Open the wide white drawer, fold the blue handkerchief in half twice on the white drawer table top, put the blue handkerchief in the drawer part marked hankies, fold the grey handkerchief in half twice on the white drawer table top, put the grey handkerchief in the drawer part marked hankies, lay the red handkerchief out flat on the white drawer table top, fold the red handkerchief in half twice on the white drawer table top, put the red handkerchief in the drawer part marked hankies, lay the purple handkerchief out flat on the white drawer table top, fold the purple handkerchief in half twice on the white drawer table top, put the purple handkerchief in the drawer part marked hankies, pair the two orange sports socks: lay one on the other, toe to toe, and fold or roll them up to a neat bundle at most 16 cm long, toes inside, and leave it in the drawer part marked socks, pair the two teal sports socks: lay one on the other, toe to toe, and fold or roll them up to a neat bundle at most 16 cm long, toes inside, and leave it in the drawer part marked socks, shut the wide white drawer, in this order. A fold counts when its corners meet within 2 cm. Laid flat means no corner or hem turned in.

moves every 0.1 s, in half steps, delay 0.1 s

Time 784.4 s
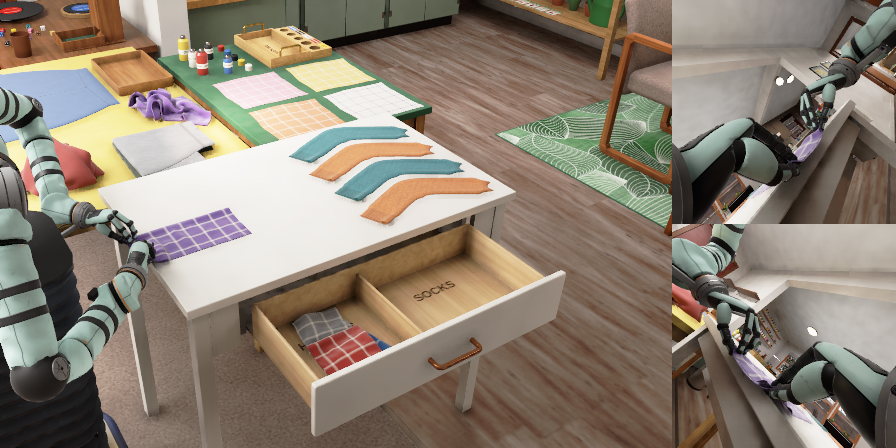C533 R396748588510565576508424564000t511533605i516541605m504541606e377723468 L380750608573564478438577519001t513469605i518457606m504454606e300701675

Lt499493500i500505499m500506500
Lt500492499m500506499
Lt500492497i499505498m500503498
Lt502482495i498509496m500508497
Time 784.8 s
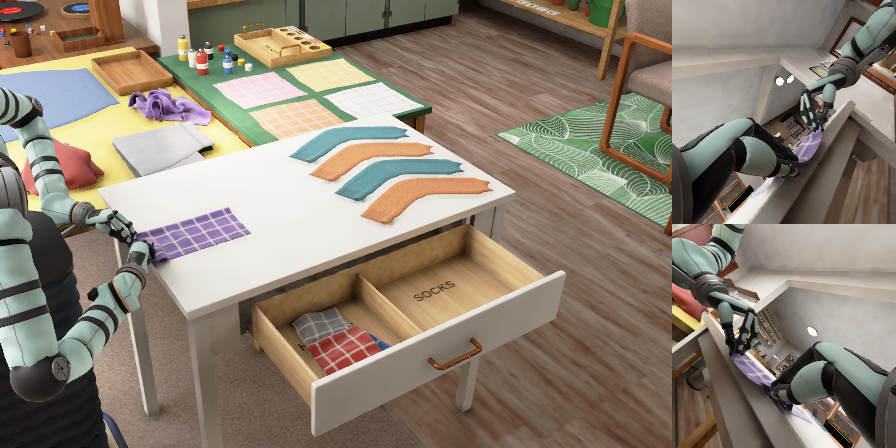C533 R396748588510565576508424564000t511533605i516541605m504541606e377723468 L380750608573564478438577519000t512469606i519459605m504457606e300701675

Lt502476492i497512494m501509496
Lt503474491i498513494m501509496
Lm501509495
Li497512494
